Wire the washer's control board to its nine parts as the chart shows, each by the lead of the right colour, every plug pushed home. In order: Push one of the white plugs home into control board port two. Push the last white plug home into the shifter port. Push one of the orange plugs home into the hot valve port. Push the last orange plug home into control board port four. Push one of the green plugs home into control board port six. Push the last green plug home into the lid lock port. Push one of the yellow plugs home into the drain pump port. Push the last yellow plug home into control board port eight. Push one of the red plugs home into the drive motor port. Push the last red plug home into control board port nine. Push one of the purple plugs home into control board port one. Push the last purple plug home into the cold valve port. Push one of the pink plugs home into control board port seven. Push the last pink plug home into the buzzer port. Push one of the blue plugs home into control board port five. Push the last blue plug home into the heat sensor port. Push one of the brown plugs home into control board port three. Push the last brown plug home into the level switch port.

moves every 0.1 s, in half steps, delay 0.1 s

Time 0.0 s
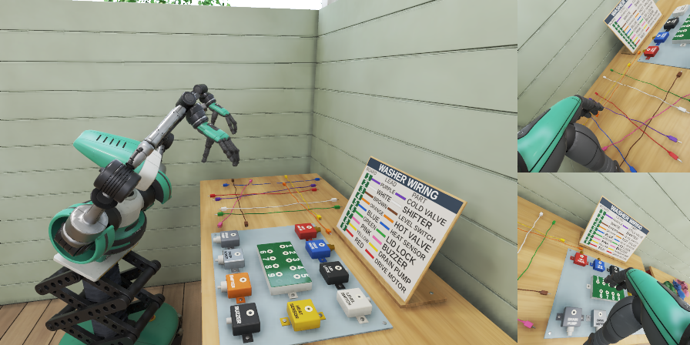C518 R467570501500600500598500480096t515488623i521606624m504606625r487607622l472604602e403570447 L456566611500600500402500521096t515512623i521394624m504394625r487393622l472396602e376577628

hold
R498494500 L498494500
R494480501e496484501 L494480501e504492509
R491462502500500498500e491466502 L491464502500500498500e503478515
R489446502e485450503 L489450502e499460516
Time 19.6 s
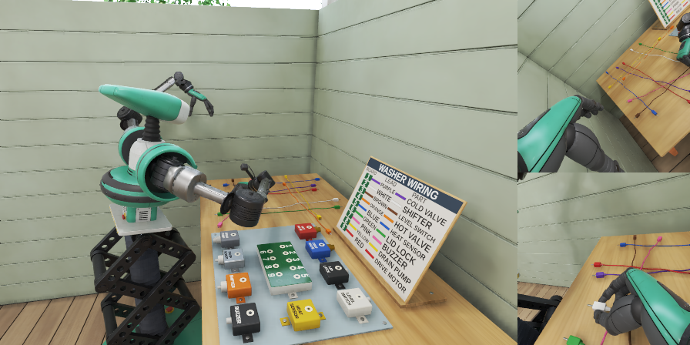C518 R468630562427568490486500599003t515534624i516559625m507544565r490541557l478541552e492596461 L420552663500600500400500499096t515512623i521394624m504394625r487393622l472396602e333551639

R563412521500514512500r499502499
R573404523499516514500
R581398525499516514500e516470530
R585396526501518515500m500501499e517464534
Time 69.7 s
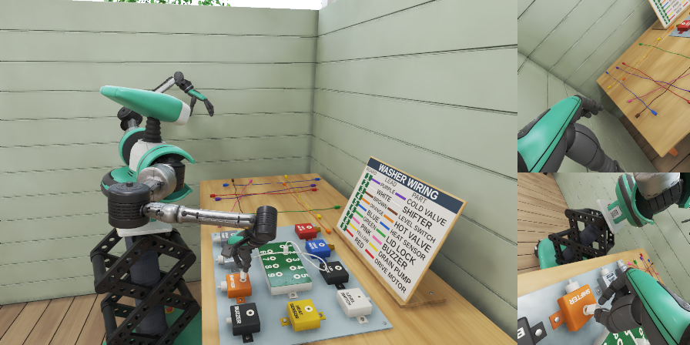C518 R490626429508598518433492574000t515538623i516555624m507543574r490540566l479539559e425571414 L420552663500600500400500499096t515512623i521394624m504394625r487393622l472396602e333551639

R500516500t501510496i502489496m500500497r500500497l500500498
R500518500t501514495i502486494l501500497
R502524498t501510497i501489496m500500497r500500497
R503530496t502508498i502491497m500500497r500500497l501501497
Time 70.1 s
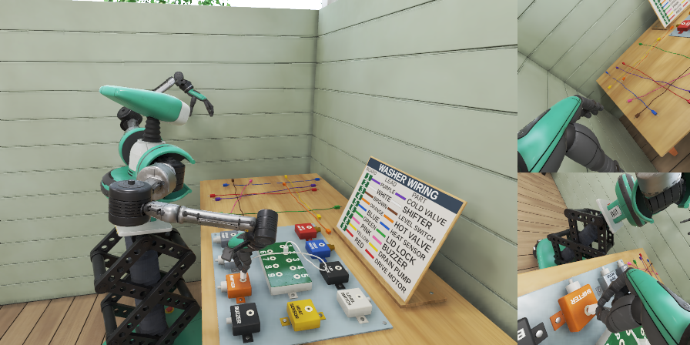C518 R490628429508598518433492574000t514541622i516554624m507544571r490540563l479539557e425571414 L420552663500600500400500499096t515512623i521394624m504394625r487393622l472396602e333551639

R505532497t502507498m500500497
R507532497t502505498i501492497m500500497r500500497l500500498
Rt501504499i500494498m500500497r500500497l500500498
R504526499t501503499m500500497l500500498
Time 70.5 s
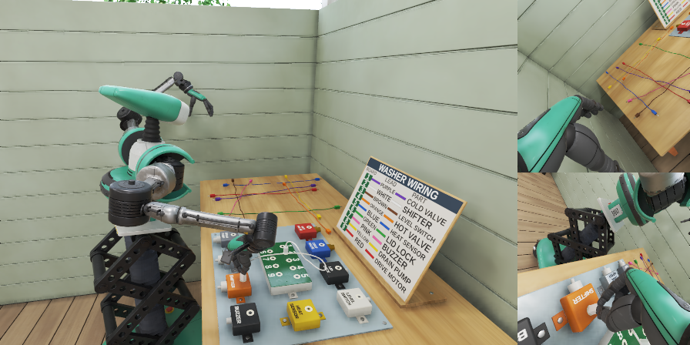C518 R489629429508598519433491574000t514541622i517554624m507544568r490540560l479540555e426572414 L420552663500600500400500499096t515512623i521394624m504394625r487393622l472396602e333551639

Ri501494498m500500497r500501498l500501498
Rm500500497r500501498l500501498
Rt502504499
Rt502505499i501492498m500501498r499501499l500501499
Rt502506498i501492497l500501499
R504518499t502505499i501493498m500501500
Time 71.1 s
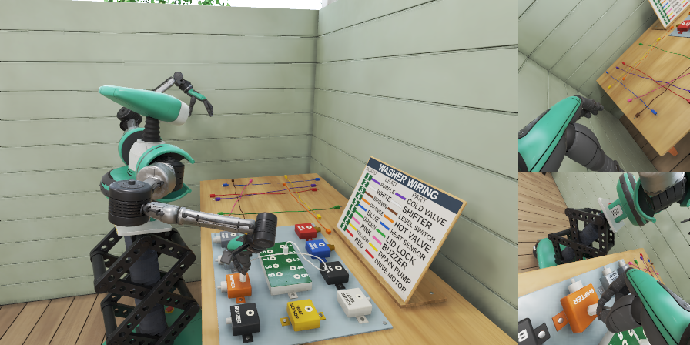C518 R489629429508598519433491574000t514541622i516554624m507545563r490541557l478542551e425572414 L420552663500600500400500499096t515512623i521394624m504394625r487393622l472396602e333551639

R502506498498500498500t501498500i500501499m500499504r500500503l501499502
R500494500497500495500t501489502i499510501r500499508l501497504
R498488500495500495500t501485502i499514501m499499509l501498507
R496474499495500495500t500485502i498514501r500500504
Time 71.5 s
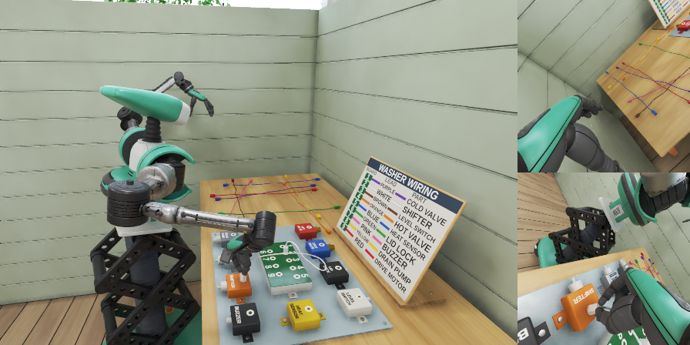C518 R490628428510598517433494574005t515532624i516562625m507543568r490540563l479539555e423571414 L421552662500600500400500499096t515512623i521394624m504394625r487393622l472396602e333551639

R491454496495502495500t500492501i499507501r500500502l500500504
R491434502495504497500t500498500i500502500m500500502r500500502
R496422518494508499500m500500502
R507426544493514505500
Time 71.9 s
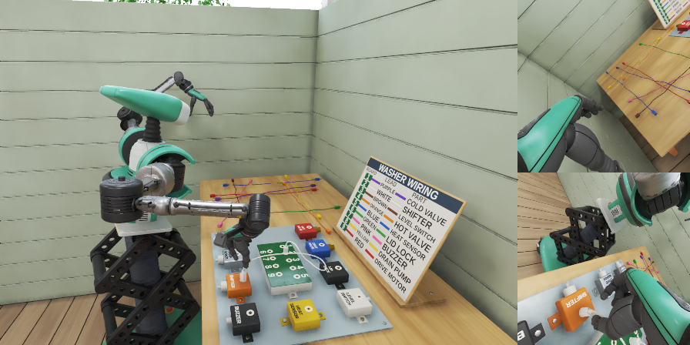C518 R488616429513598512435499576016t515525624i515568626m506543573r490540566l479539559e420569415 L420552663500600500400500499096t515512623i521394624m504394625r487393622l472396602e333551639

R519446577492524509500
R530468604491532513500
R536486624493536513500
R540496633495536515500
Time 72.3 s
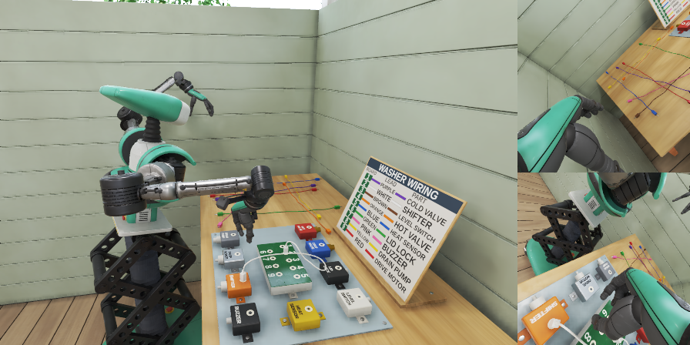C518 R493608448507600504451500587015t515525624i516569625m506543574r490540566l479539559e423565415 L420552663500600500400500499096t515512623i521394624m504394625r487393622l472396602e333551639

R540500635495536515500
R540500633497536516500
R540500633497538516500
R540500635499538516500
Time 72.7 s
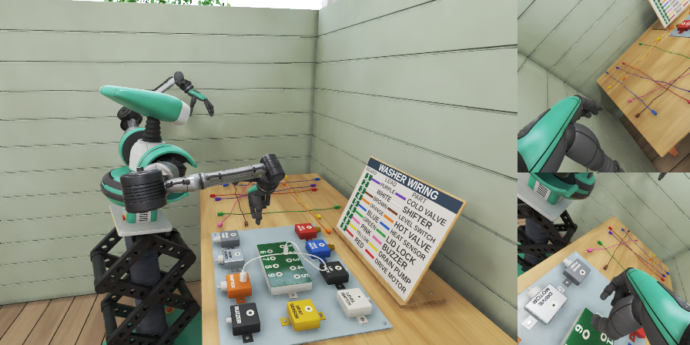C518 R500608474496600499475500597015t515525624i516569625m506543574r490540566l479539559e437564416 L420552663500600500400500499096t515512623i521394624m504394625r487393622l472396602e333551639

R540500635499538514500
R540500633501536515500
R540500633503536515500
R540500633503538517500
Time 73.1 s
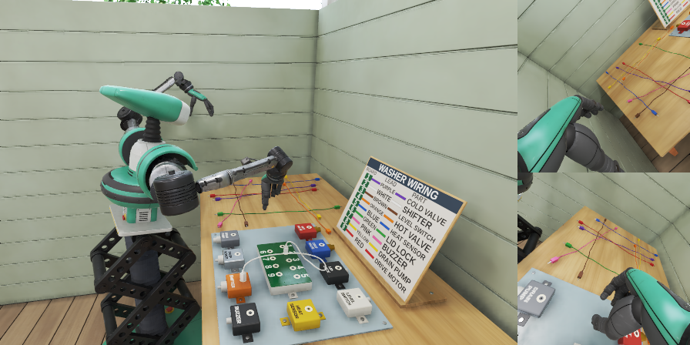C518 R507608501484599500499500600015t515525624i516569625m506543574r490540566l479539559e457569421 L420552663500600500400500499096t515512623i521394624m504394625r487393622l472396602e333551639

R540500633505538515500
R540500633505538515500
R540500633505536515500
R541500631507536516500
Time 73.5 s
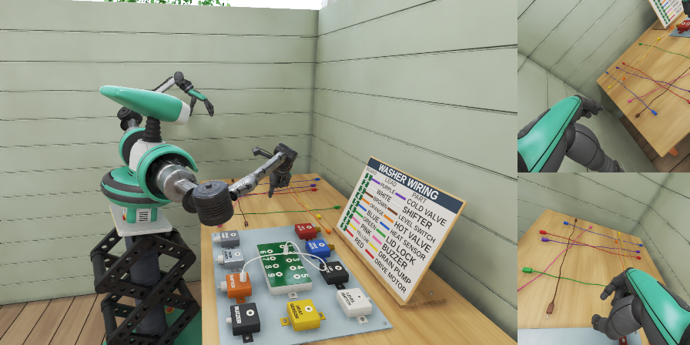C518 R514608527473596507525500597015t515525624i516569625m506543574r490540566l479539559e476582434 L420552663500600500400500499096t515512623i521394624m504394625r487393622l472396602e333551639

R541500631507538514500e571542584
R539500630507538514500
R539500630509538514500
R539502630509538514500
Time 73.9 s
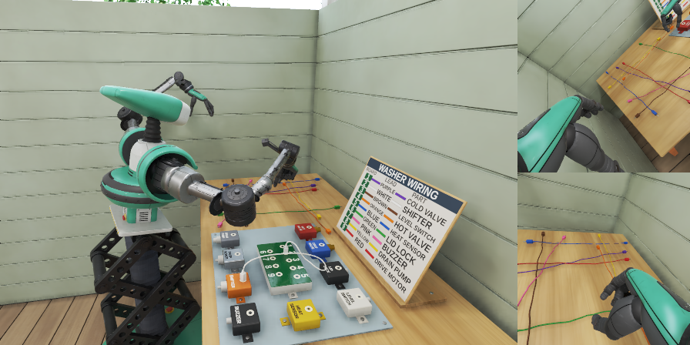C518 R521608554465592519548500588015t515525624i516569625m506543574r490540566l479539559e490590452 L420552663500600500400500499096t515512623i521394624m504394625r487393622l472396602e333551639

R539502630510538512500
R537502630512538511500
R537502630514538509500
R537504630513538509500
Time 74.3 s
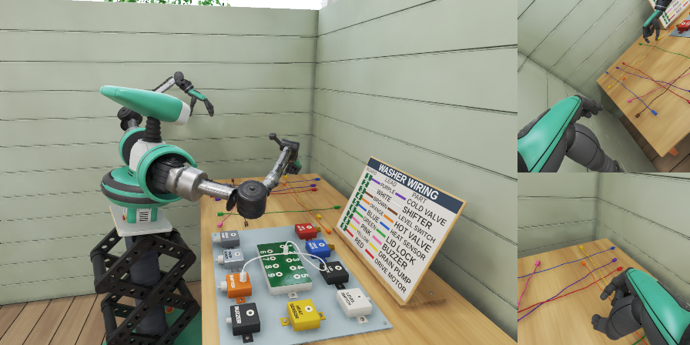C518 R528608580463586535569500572015t515526624i516569625m506543574r490540566l479539559e496593472 L420552663500600500400500499096t515512623i521394624m504394625r487393622l472396602e333551639

R535504628513538509500
R532518621514538509500e505502595
R530538612515538507500e497510583
R527562599515538505500e491522574
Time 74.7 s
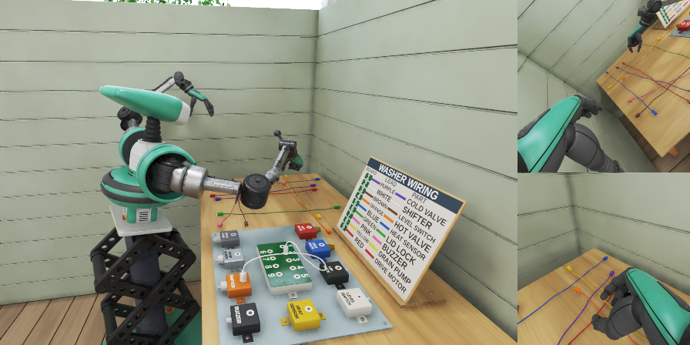C518 R535610605468580551585500553015t515526624i516569625m506543574r490540566l479539559e498594491 L420552663500600500400500499096t515512623i521394624m504394625r487393622l472396602e333551639

R521584586515536505500e485538564
R514592572515534505500e480542555
R504588560514530503500
R499570545510524500500
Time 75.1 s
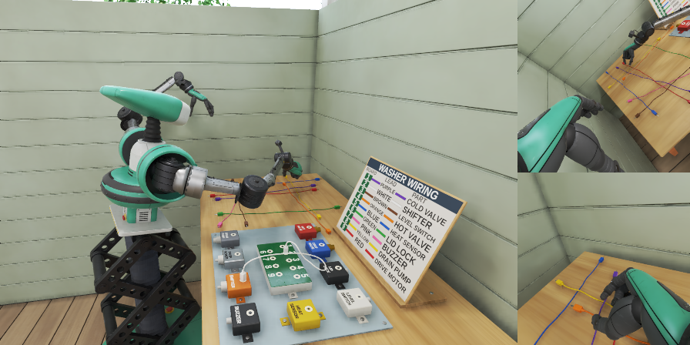C518 R538627622477572565595501532015t515526624i516569625m506543574r490540566l479539559e494601503 L420552663500600500400500499096t515512623i521394624m504394625r487393622l472396602e333551639

R496548530506516499500
R497528516504510499500
hold
hold
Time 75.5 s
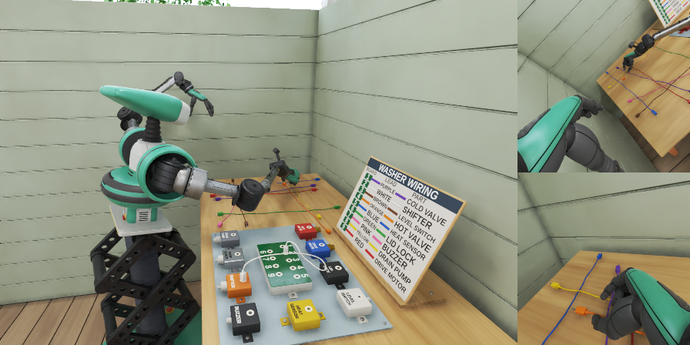C518 R538633626483570569597500525015t515526624i516569625m506543574r490540566l479539559e492605506 L420552663500600500400500499096t515512623i521394624m504394625r487393622l472396602e333551639

R498500500
hold
R500502502
R498504508500498500500
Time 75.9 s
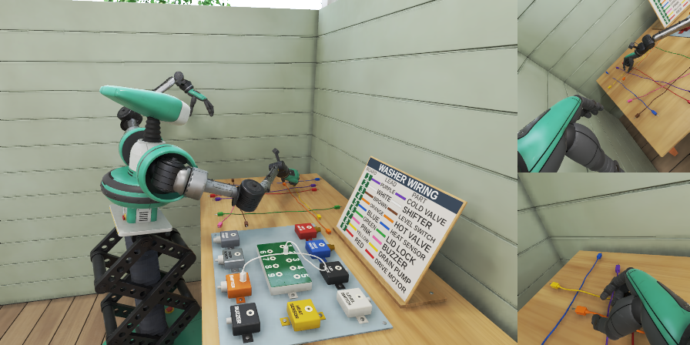C518 R538634626483570569597499525015t515526624i516569625m506543574r490540566l479539559e492606506 L420552663500600500400500499096t515512623i521394624m504394625r487393622l472396602e333551639

R497508516498496502500
R494514529498496502500
R492522541498494500500
R489526545500494500500
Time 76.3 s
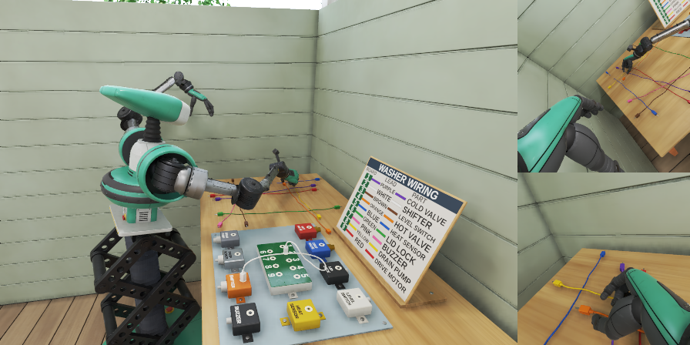C518 R536637631480571568596500528015t515526624i516569625m506543574r490540566l479539559e490605512 L420552663500600500400500499096t515512623i521394624m504394625r487393622l472396602e333551639

R492528539500496500500
R494526527500498500500
R495524515
R498518508
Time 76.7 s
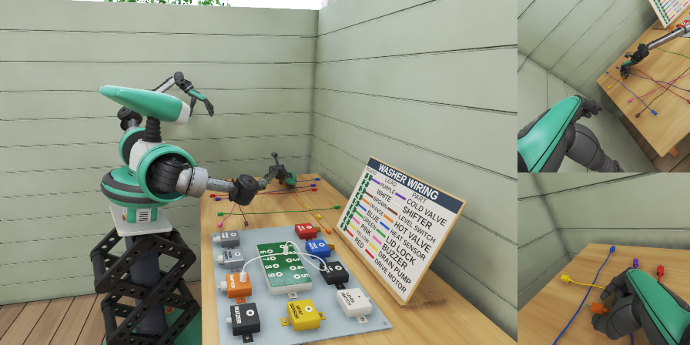C518 R535642637478571567595501530015t515526624i516569625m506543574r490540566l479539559e486605520 L420552663500600500400500499096t515512623i521394624m504394625r487393622l472396602e333551639

R499512504
hold
R500504500
Rt499500500
hold
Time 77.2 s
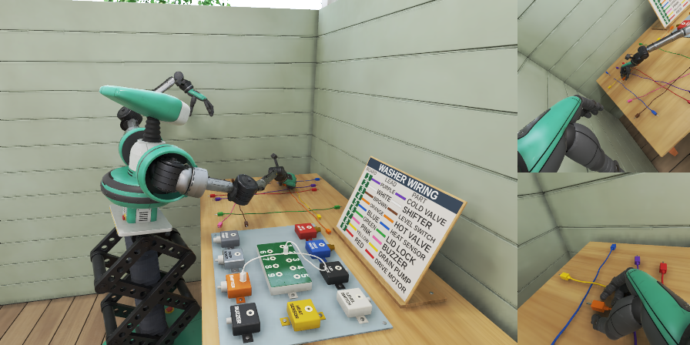C518 R535643638478571567595500530015t516526624i515568625m506543574r490540566l479539559e485606521 L420552663500600500400500499096t515512623i521394624m504394625r487393622l472396602e333551639

Rt498500500i499499500
Rt499504500i500496500
R500502502498504500500
R498502502498506500500t499505500i500495500
R498502502500506500500t499504500i500495500
R498502500500504500500t499504500i500495500
R500502500t499504500i500494500
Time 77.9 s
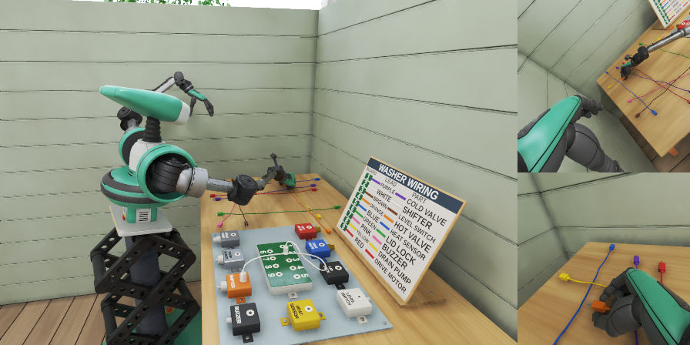C518 R535643638481571568596500527008t516530624i516563626m506543574r490540566l479539559e485606521 L420552663500600500400500499096t515512623i521394624m504394625r487393622l472396602e333551639

Rt499505500i500494500
Rt499505500i501494500
Rt499501499i500497499
Rt499507497i501492497m500500499r500500499
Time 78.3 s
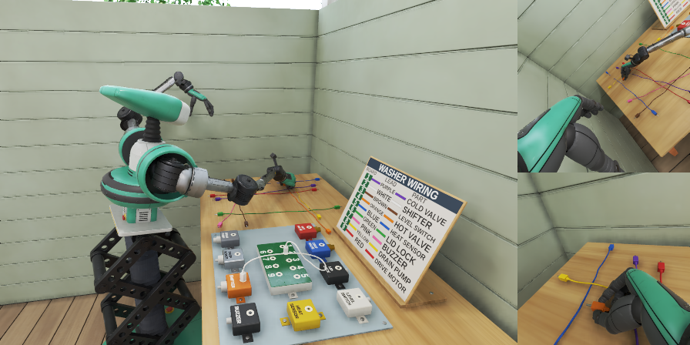C518 R535643638481571568596500526003t516533625i516559626m506543575r490540566l479539559e485606521 L420552663500600500400500499096t515512623i521394624m504394625r487393622l472396602e333551639

Rt500513495i502486494m500500497r500500497l500500497
Rt501518494i503483493l501500497
R498498500m500500497r500500497
R500492500496500499500m500500497r500500497l501501498
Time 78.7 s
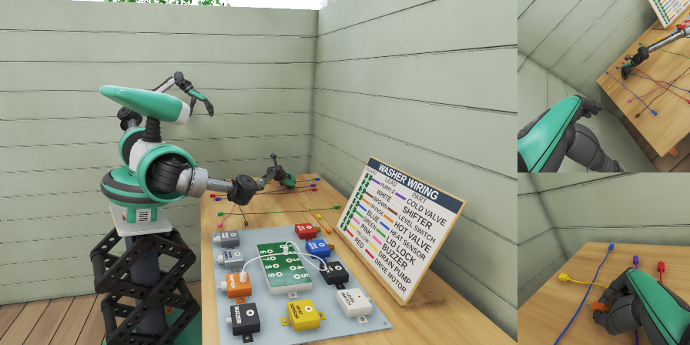C518 R535643638481571568596500526002t516533624i516557625m506544572r490540563l479539557e485606521 L420552663500600500400500499096t515512623i521394624m504394625r487393622l472396602e333551639

R498478498495500497500t500513496i502489496m500500497l501501498
R495458495491500496500t500508498i501494498m500500497r500500497l500500498e514474493
R491442486489500496500m500500497r500501497l500500498
R486428477486500497500i501492498m500500497l500500498
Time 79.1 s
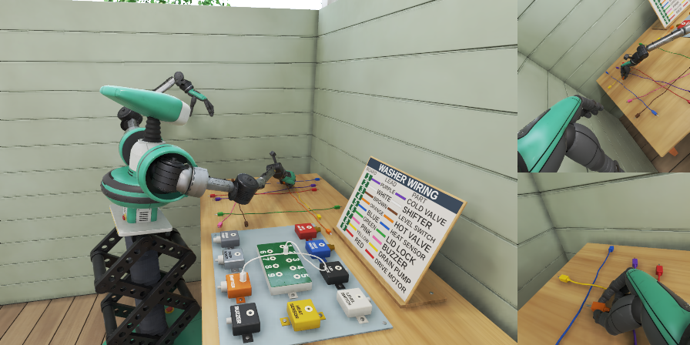C518 R534638637483575564597500526002t516533624i516558625m506544569r490540560l479540554e488602519 L420552663500600500400500499096t515512623i521394624m504394625r487393622l472396602e333551639

R481424472486500497500t500510497i501490497m500500497r500501497l500501498
R480424469486500497500t501512496i502488496m500500497r500501498l500501498
R481434472488500498500t501514496i502486495m500500497
R486450479492498498500t502515495i503485494r500501499l500501499
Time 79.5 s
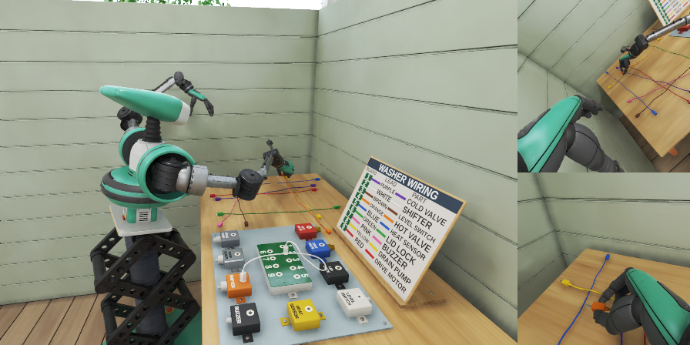C518 R530624631485581557597500526002t516534624i516558626m506544565r490542557l478541552e492597515 L420552663500600500400500499096t515512623i521394624m504394625r487393622l472396602e333551639

R491468486494498499500t501517494i503483493m500501498r500501499
R495486493t501515495i502485494
Rt500510497i501490497
R500500500500500502500t500507498i501493498
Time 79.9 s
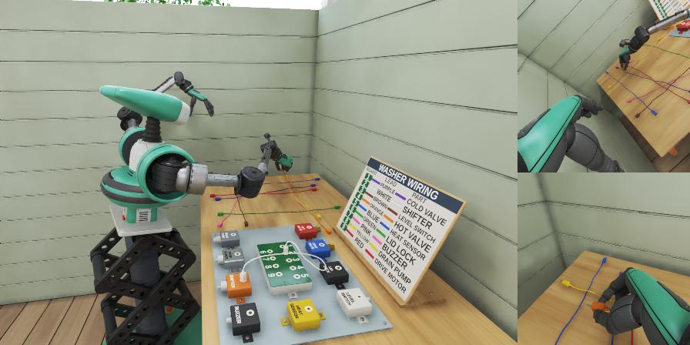C518 R529618629486583554596500526002t516534624i516557625m506545563r490543556l478542551e493595513 L420552663500600500400500499096t515512623i521394624m504394625r487393622l472396602e333551639

Rt501507498
hold
Rm500500501
R494494489496496497500e507490487
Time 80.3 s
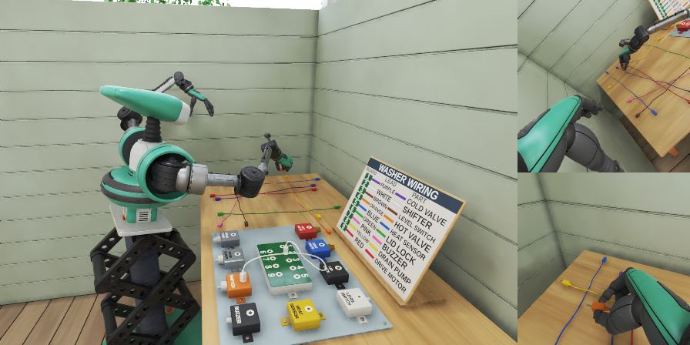C518 R529618629485583554596500526003t516534624i516558626m506545563r490543556l478542551e492595514 L420552663500600500400500499096t515512623i521394624m504394625r487393622l472396602e333551639

R489488473491490496500
R480476447481480492500
R471468423473470490500t501508498i502491497
R462460404466462487500t501510497i502489496
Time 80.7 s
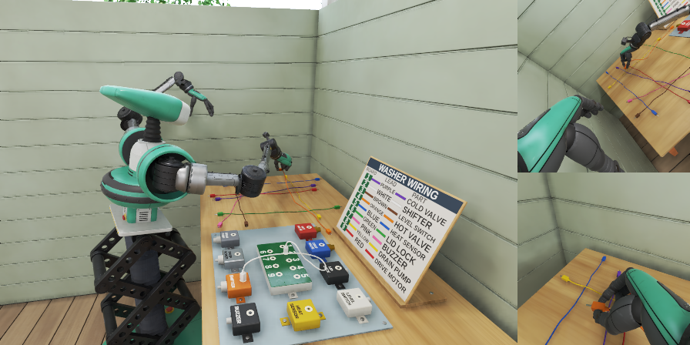C518 R526616621484588545594499535003t516534624i516558626m506545564r490543556l478542551e496592506 L420552663500600500400500499096t515512623i521394624m504394625r487393622l472396602e333551639

R458456395465458483500t501512496i502488495m500500499
R455454391464456478500t501514496i502487495
R455456391464456478500t501515495i502485495e511462425
R470462390468456477500t502517494i503484494e506464422
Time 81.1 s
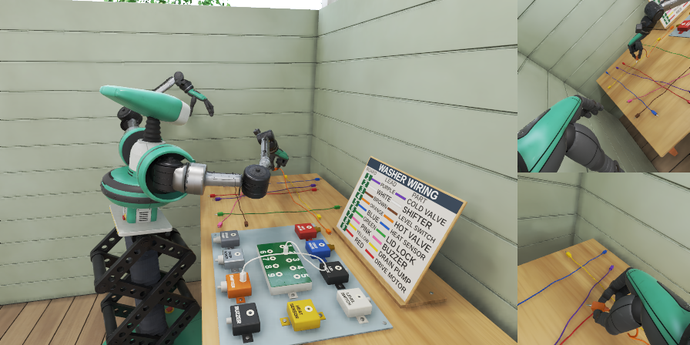C518 R518608599488597519580498560002t516534624i516558625m506545563r490543556l478542551e499585491 L420552663500600500400500499096t515512623i521394624m504394625r487393622l472396602e333551639

R490470390472456478500
R521480388478454479500
R549490390483454482500i502483493
R570498388487454483500
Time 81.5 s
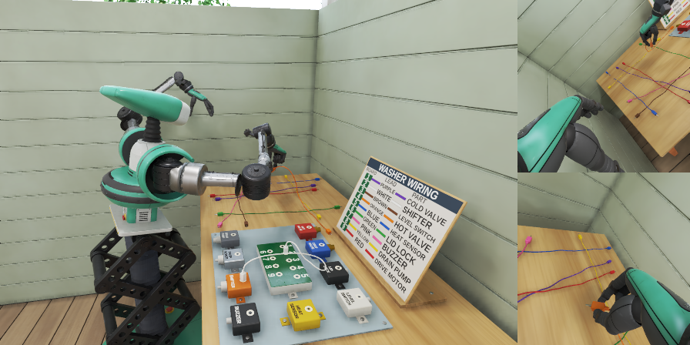C518 R519603576501600500558499582002t516534624i517558626m506545563r490543556l478542551e498583473 L420552663500600500400500499096t515512623i521394624m504394625r487393622l472396602e333551639

R578500389489454483500t501514495i501485494
R580502388491454482500t501512496i502488495e473498421
R580502388493454482500t501514496i502486495e472496429
R580502388494454480500t502516495i503485494
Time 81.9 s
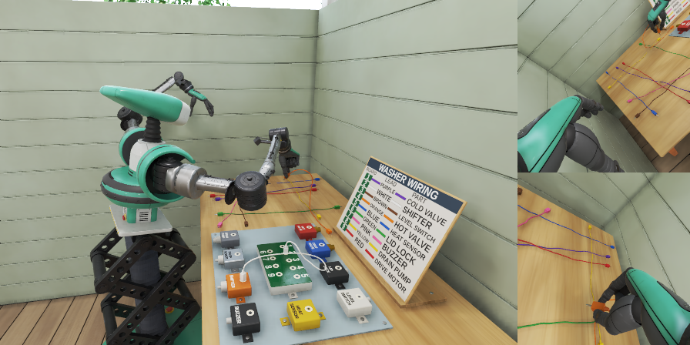C518 R535603554514599496529499596002t516534624i516558625m506545563r490543556l478542551e493583457 L420552663500600500400500499096t515512623i521394624m504394625r487393622l472396602e333552639

R580504388496454481500t502517494i503484494
R576506387498454481500
R570510388498454481500
R545524391500454482500
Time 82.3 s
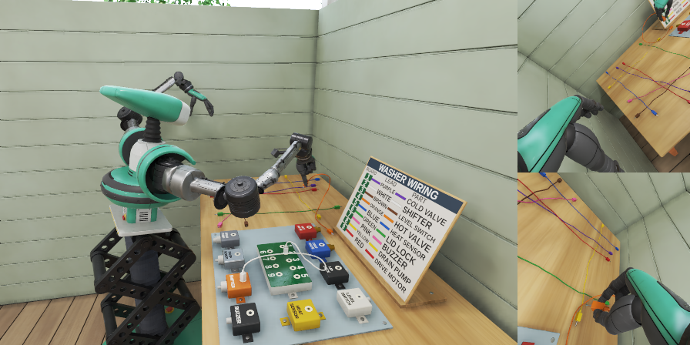C518 R551604532527596502497499600002t516535624i517558625m506545563r490543556l478542551e488584448 L420552663500600500400500499096t515512623i521394624m504394625r487393622l472396602e333552639

R517542395502454482500t501514495i502485494
R489560404503456484500t501515495i502484494
R470572416503460486500i503483493
R467572440502470490500t502516495i503483494
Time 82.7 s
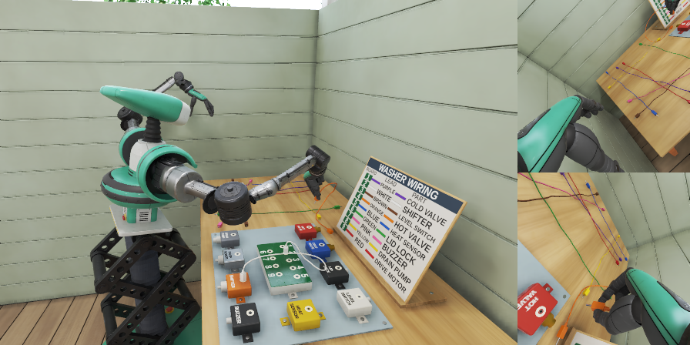C518 R554613512536592514467499594002t516534624i516558625m506545563r490543556l478542551e479584437 L420552663500600500400500499096t515512623i521394624m504394625r487393622l472396602e333551639

R477566463501480494500
R490550482t502514495i501485494
R497534493t502509497i500490496
R498516500t501507498i499493497
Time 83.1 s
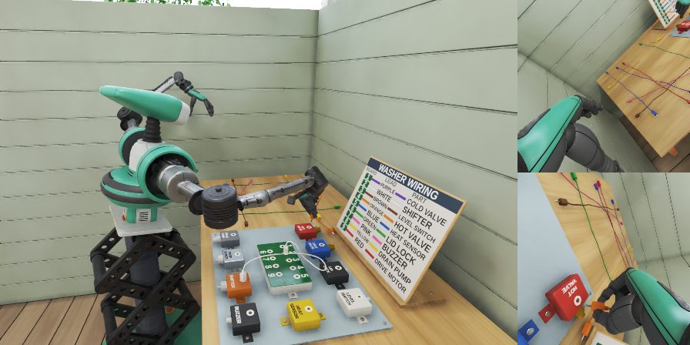C518 R550625505538591519456500590002t516534624i517558626m506545563r490543556l478542551e475583433 L420552663500600500400500499096t515512623i521394624m504394625r487393622l472396602e333551639

hold
R498500500m500500501
hold
hold
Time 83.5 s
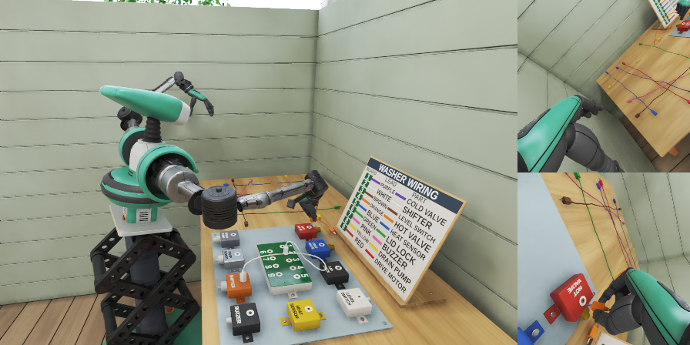C518 R550626505538591519456500590003t517534624i516558625m506545563r490543556l478542551e475583432 L420552663500600500400500499096t515512623i521394624m504394625r487393622l472396602e333551639

hold
hold
hold
R495504503
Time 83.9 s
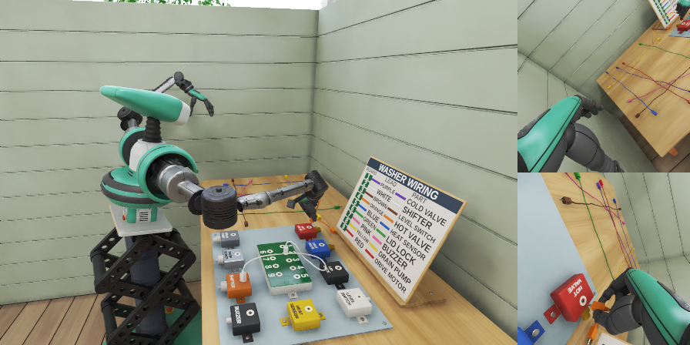C518 R550626505538591519456500590003t517534624i516558625m506545564r490543556l478542551e475583433 L420552663500600500400500499096t515512623i521394624m504394625r487393622l472396602e333551639

R491508506
R493510505
R499508504
R502508502
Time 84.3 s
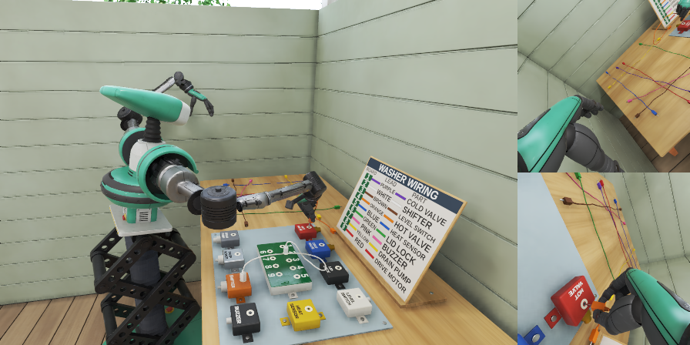C518 R549628506538591519456500590003t517534624i516558625m506545564r490543556l478542551e475583432 L420552663500600500400500499096t515512623i521394624m504394625r487393622l472396602e333551639

R503506505
R503506505
R503506505
R502506502
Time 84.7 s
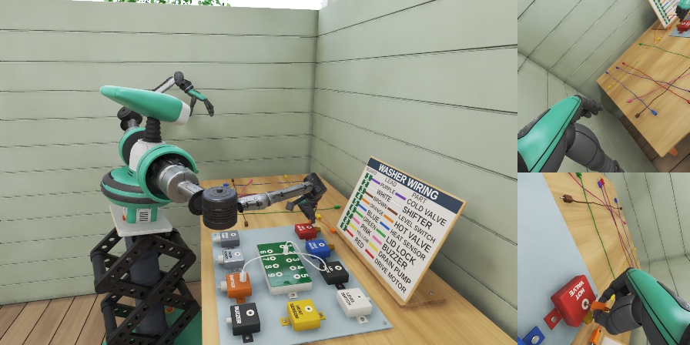C518 R550629507538591519456500590003t517534624i516558625m506545564r490543556l478542551e476583433 L420552663500600500400500499096t515512623i521394624m504394625r487393622l472396602e333551639

R500506500
R496504497
R493502496
R491500496t501508498i501492498
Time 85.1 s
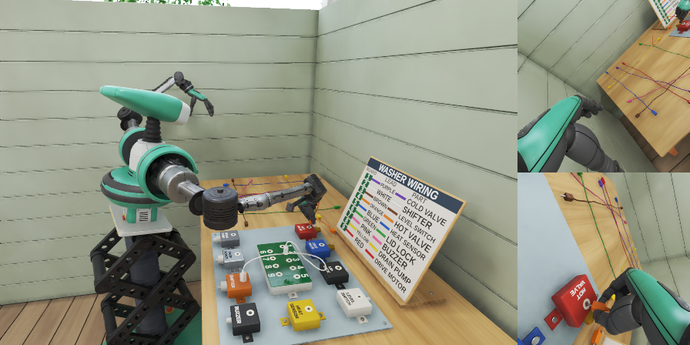C518 R549630507538591519456500590003t516534624i516558625m506545564r490543556l478542551e475583432 L420552663500600500400500499096t515512623i521394624m504394625r487393622l472396602e333551639

R491500494
R491500494t502510497i502490497
R493502494t502511497i502487496m500500499
R495502497t500513496i502485495
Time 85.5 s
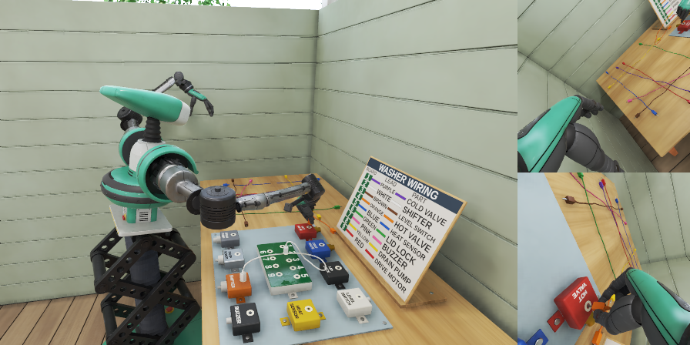C518 R548630506538591519456500590003t516534624i516559626m506545564r490543556l478542551e474582431 L420552663500600500400500499096t515512623i521394624m504394625r487393622l472396602e333551639

Rt501515495i503483494
Rt501517494i503482493
hold
hold
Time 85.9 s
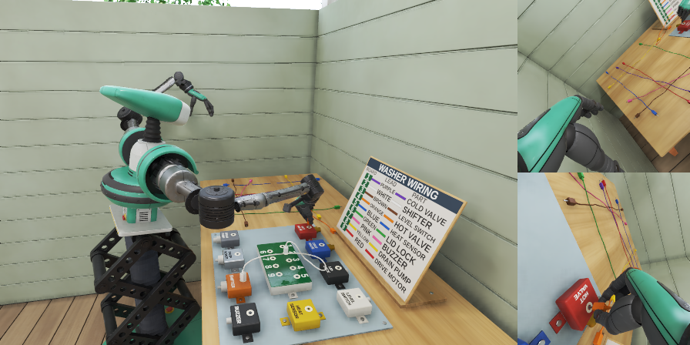C518 R547630506538591519456500590002t515534624i516558626m506545563r490543556l478542551e474582431 L420552663500600500400500499096t515512623i521394624m504394625r487393622l472396602e333551639

hold
hold
hold
hold
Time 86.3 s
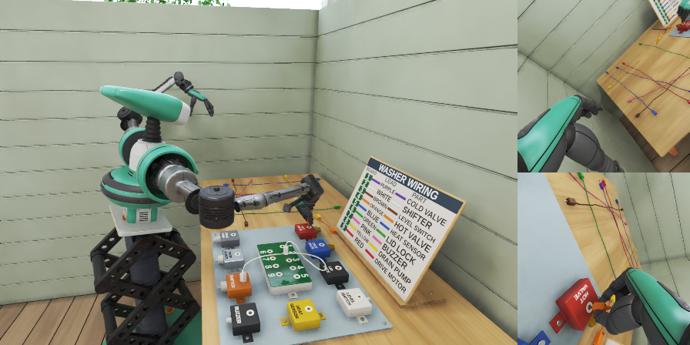C518 R547630506538591519456500590002t515534624i516558626m506545563r490543556l478542551e474582431 L420552663500600500400500499096t515512623i521394624m504394625r487393622l472396602e333551639

R502500500
Rt502520493i504478491
R502502498t502521492i504478490
R502504498i504477490
R500506498t502521492
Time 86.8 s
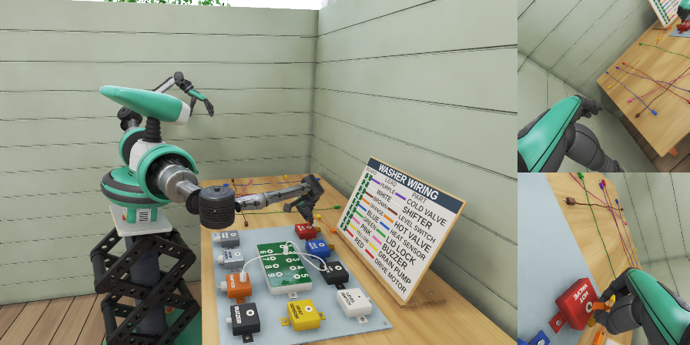C518 R548630506538591519456499590002t515535624i518558626m506545563r490543556l478542551e474582431 L420552663500600500400500499096t515512623i521394624m504394625r487393622l472396602e333551639

R501508496
R501510496
R503514496
R503514496
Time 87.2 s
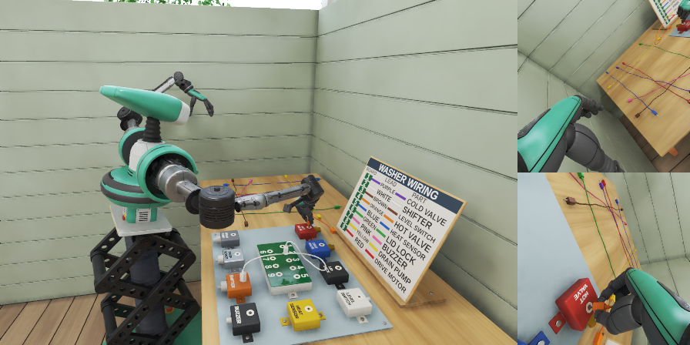C518 R547631506538590520456499590001t514535624i518557626m506545563r490543556l478542551e474582431 L420552663500600500400500499096t515512623i521394624m504394625r487393622l472396602e333551639

R503514495498500500500
hold
R503510496
hold
